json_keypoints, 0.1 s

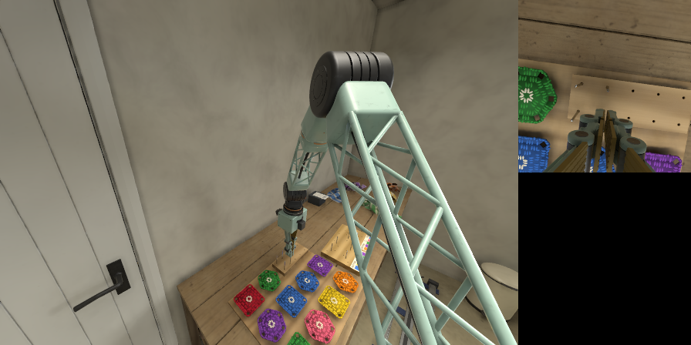R 751 56 106, 0 0 -100, 70 -72 0, 2. Base. Camera 73 210 776, 94 0 -34, 0 -100 0
{"arm": {"points": [750.6, 56.5, 225.8, 743.4, 64.3, 105.7, 759.0, 48.3, 105.8]}, "base": [0.0, 0.0, 0.000]}

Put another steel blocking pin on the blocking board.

{"arm": {"points": [761.1, 35.2, 263.8, 754.2, 42.4, 143.8, 768.2, 28.1, 143.8]}, "base": [-0.1, 0.1, 0.000]}
